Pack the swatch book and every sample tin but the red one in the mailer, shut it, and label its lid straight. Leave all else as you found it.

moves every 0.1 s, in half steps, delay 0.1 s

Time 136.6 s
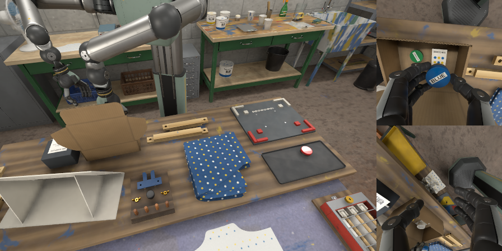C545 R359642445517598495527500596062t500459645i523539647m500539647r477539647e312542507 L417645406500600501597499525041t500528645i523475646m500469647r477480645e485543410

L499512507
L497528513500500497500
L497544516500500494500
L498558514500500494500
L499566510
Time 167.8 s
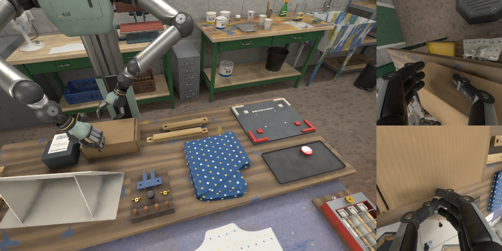C545 R404655377542590507589457514000t500492645i523502645m500506647r477502646e315558408 L395661432446581478583556504057t500537645i523462647m500463647r477462647e495564471

R500496484 L496490555515500492500
R503502473497500500500 L498482560520500480500
R504512469 L502478555524498467500t500498500e458466436
R499528480 L514478539525500460500t500492500e441454418
R497534497 L527478524523502459500t500491500
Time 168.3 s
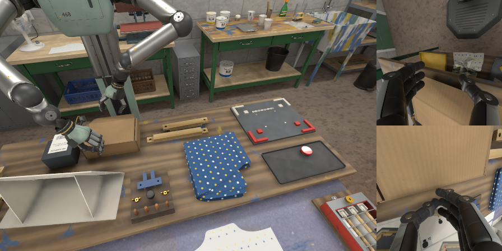C545 R405656372542591507589458514000t500492645i523502646m500506647r477502646e320558408 L395658445458590491589543513069t500549646i523462647m500463647r477462647e492560465

R495530509 L533480514523502456500
R498518511 L537480509522502458500
L531484504516502466500
L521488503513502477500
R499498504 L511492502506500487500
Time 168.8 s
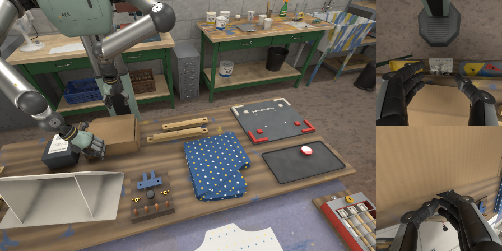C545 R404663372542591507589457514000t500492645i523502646m500506647r477502646e322562410 L405653449492599511598506516060t500541646i523462647m500463647r477462647e476550448

Rt500503499
hold
hold
Rt500502499
L499502501
L499518501496500499500
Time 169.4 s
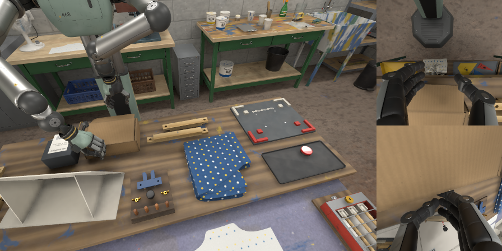C545 R404663372542591507589458514000t500492645i523502646m500506647r477502646e321562409 L406652449498599514599500516060t500540646i523462647m500463647r477462647e472548446

L499536501490502499500
L499548501487502499500
L500554500486500498500e489528501
L500548494486500498500e489526501
L499536489489500498500
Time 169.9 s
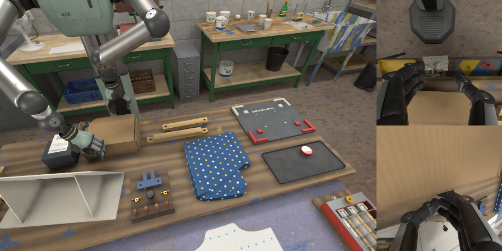C545 R404663372542591507589458514000t500492645i523502646m500506647r477502646e321562410 L406663449499600505599500516060t500540646i523462647m500463647r477462647e470555446

L503514481
L503494479
L503478481
L501468487
L501464487
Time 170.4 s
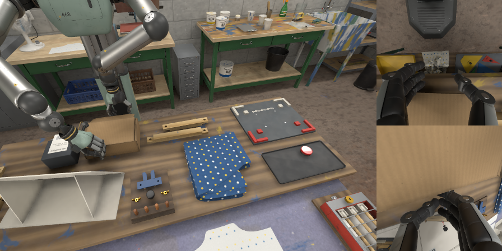C545 R404663372542591507589458514000t500492645i523502646m500506647r477502646e321562410 L407667445500600501599500515060t500540646i523462647m500463647r477462647e470556446

L502464486
L502466483
Rt500503499 L503470479
L504478471t500499499r500501499
L505486464
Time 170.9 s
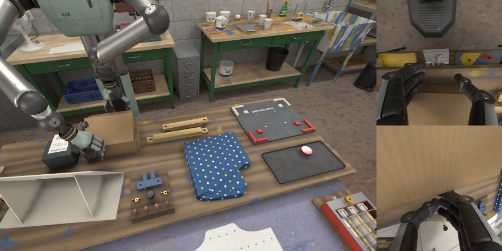C545 R404663372542591507589458514000t500492645i523502646m500506647r477502646e321562410 L407657441500600501599500515060t500540646i523462647m500463647r477462647e471550446

Rt500502499 L505492461e498484496
L505494461
L503496463
L505496464
L505496467r500499501
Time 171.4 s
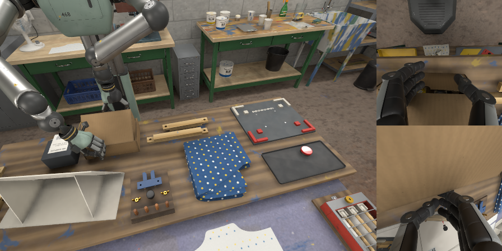C545 R404663372542591507589458514000t500492645i523502646m500506647r477502646e321562410 L409656432500600501599500515059t500539645i523462647m500463647r477463646e470547445

L504496471
L502498483r500499501
Lr500499500
hold
hold
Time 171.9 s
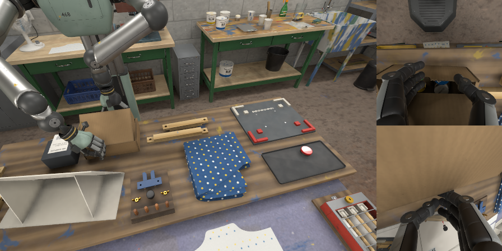C545 R404663372542591507589458514000t500492645i523502646m500506647r477502646e321562410 L410656425500600501599500515059t500539645i523462647m500463647r477463647e470547444

R500484500 L499496499r500498500
R500468500500498500500 L500496497
R498456509e490470491 L500498497
R496452523
R495452541
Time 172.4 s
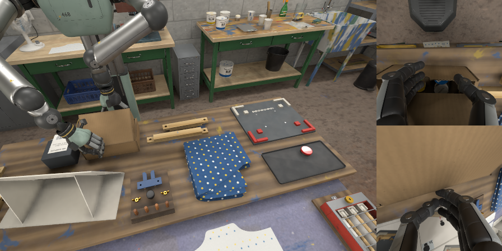C545 R404657372542591507589458515000t500492645i523502646m500506647r477502646e319558408 L410656425500600500599500515059t500539645i523462647m500463647r477461647e470546444

R492454554
R489456560 Lr500501500
R491456559
R492458557
R492464554 Lr500501500
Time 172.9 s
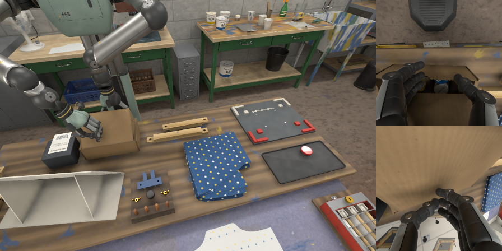C545 R402644385542591507589458515000t500492645i523502646m500506647r477502646e307552407 L410655425500600500599500515059t500539645i523462647m500463647r477461647e470546444

R493486544 Lr500502500
R495506536
R498520530e501508501
R497526524
R497528519
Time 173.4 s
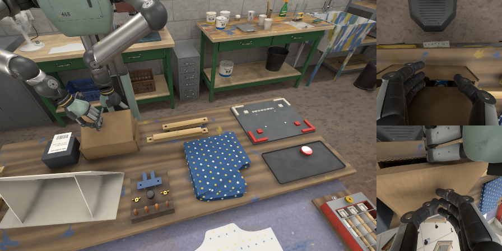C545 R400642396542591507589458515000t500492645i523502646m500506647r477502646e301552408 L410656425500600501599500515059t500539645i523462647m500463647r477462647e470547444

R497530519 L500496503
R497526516 L498494511
R499522513 L497492524
R499520510 L497494537r500500499
R500512506 L494502543
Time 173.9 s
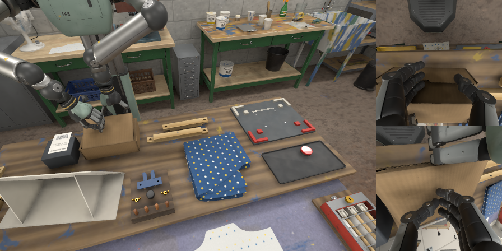C545 R400647398542590507589457515000t500492645i523503646m500506647r477502646e301555408 L409655427501600500599499515059t500539645i523462647m500463647r477463647e470547445

R501494496t500505498i500499500m500495498r500498500 L495514533r500499500
R503480481t500507497i500497499m500493497r500497499 L498524520
R509484457 L499530510
R511498440t500507497 L499530501e491514498
R509508433 L500526497
